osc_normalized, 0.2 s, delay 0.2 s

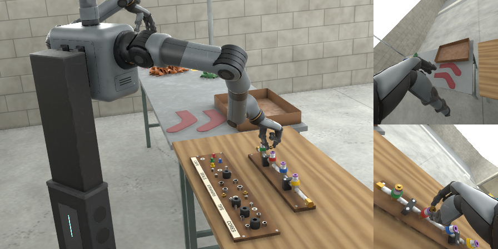R 498 -455 116, 2 -2 -100, 77 -64 3, 6, tips 17 30 123, 25 60 124, 6 45 63, -14 43 56. L 561 230 530, 0 0 -100, -100 0 0, 96, tips 17 13 122, 29 -106 123, 6 -107 125, -18 -107 121. Base. Camera -1036 -1279 841, 73 59 -34, 61 -79 -7

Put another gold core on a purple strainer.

[0.000, 0.000, 0.000, 0.000, 0.000, 0.000, 1.00, 0.000, 0.000, 0.000, 0.000, 0.000, 0.000, 0.000, 0.000, 0.000, 0.000, 0.000, 0.000, 0.000, 0.000, 0.000, 0.000, 0.000, 0.000, -1.00, 0.000, 0.000, 0.000, 0.000, 0.000, 0.000, 0.000, 0.000, 0.000, 0.000, 0.000, 0.000, 0.000, 0.000, 0.000]
